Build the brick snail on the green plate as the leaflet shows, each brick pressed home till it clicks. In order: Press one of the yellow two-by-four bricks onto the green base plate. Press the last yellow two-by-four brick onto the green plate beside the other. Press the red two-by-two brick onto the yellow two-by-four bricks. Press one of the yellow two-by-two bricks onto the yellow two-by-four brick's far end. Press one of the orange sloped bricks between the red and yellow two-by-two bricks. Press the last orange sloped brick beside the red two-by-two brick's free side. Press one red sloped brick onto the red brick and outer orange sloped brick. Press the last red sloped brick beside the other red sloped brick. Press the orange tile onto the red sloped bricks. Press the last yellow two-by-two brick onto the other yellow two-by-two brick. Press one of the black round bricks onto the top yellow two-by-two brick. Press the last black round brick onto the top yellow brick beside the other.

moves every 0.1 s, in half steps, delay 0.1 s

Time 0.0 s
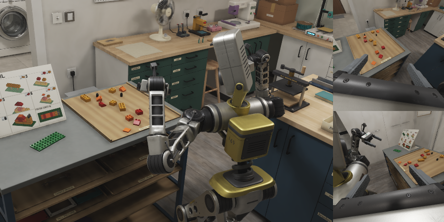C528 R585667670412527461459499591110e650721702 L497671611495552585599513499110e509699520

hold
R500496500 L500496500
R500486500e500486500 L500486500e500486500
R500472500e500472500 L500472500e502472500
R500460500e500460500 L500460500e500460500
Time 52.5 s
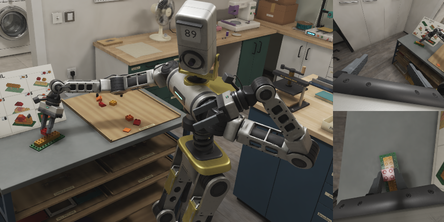C528 R374733611478591465416501554031e454689658 L530636489415552500508513599110e622663495

R496504500
hold
hold
hold
R500508498
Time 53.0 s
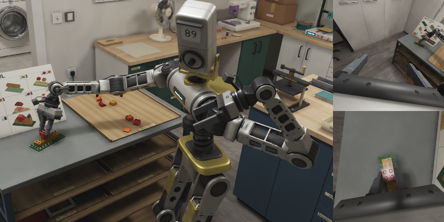C528 R373734611477591465416500554031e453689656 L530636490415552500508513599110e622664495

R498514498
R498516498
R498512500
R500508500
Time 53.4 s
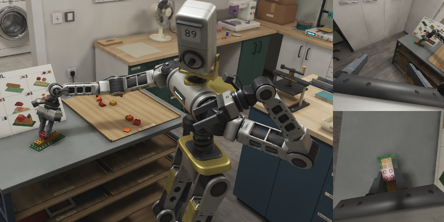C528 R373737611477591464416500554031e453689655 L530636490415552500508513599110e622664495

hold
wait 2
R502498500
R502496500
R500498500
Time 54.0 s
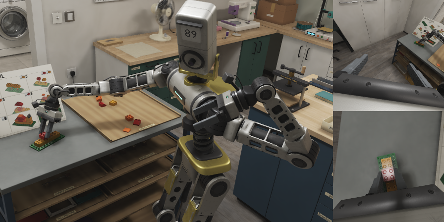C528 R373737611477591464416500554031e453690655 L530636490415552500508513599110e622664495

R500502500
hold
hold
hold
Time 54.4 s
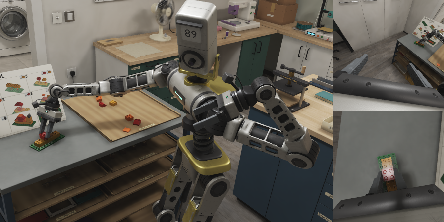C528 R373738611477591464416500554031e454690655 L530636490415552500508513599110e622664495

R500504500
R500510500500502500500
R502518500
R504526500502500498500
R504532502504500496500
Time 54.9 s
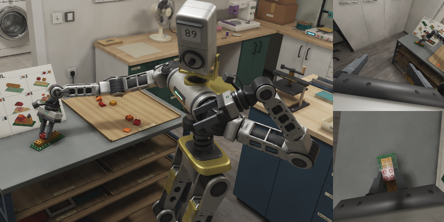C528 R373738611476590464416500555031e454690655 L530636490415552501508513599110e622663495

R506534502504500494500
hold
hold
hold
R504520502502500498500
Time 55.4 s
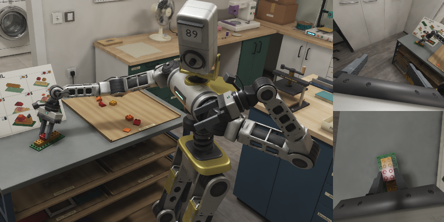C528 R373739611477591465416500555031e454690654 L531636490414552501508513599110e622664495

R500506500500500500513
R500504498
hold
R500498498
